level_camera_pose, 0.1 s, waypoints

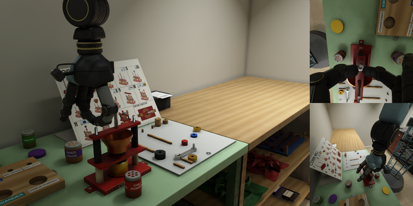R -155 248 676, 0 100 0, -72 0 69, 7, tips 0 -18 158, 30 105 172, 0 12 160, -30 100 174. Camera 431, 0 28 96, 100 1 0
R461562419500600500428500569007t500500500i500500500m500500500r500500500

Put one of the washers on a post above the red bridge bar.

R461565419500600500428500569000t500502498i500504497m500495498
